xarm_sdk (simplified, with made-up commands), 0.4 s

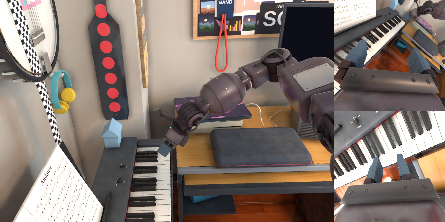R 592 -518 145, 53 -4 -85, -30 -94 -14, 34. L 515 90 281, 41 -88 -23, -85 -46 26, 94. Camera 555 357 798, 2 -87 -49, -100 -1 -4
right.set_servo_cartesian([591.8, -517.6, 145.4, -170.3, -30.9, -22.5])
right.set_gripper_position(310)
left.set_servo_cartesian([515.1, 89.9, 280.7, 131.2, -69.4, -14.3])
left.set_gripper_position(850)

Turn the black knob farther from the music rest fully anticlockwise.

right.set_servo_cartesian([638.9, -524.3, 143.0, -172.1, -28.9, -21.4])
left.set_servo_cartesian([514.9, 89.9, 280.7, 131.1, -69.5, -14.2])
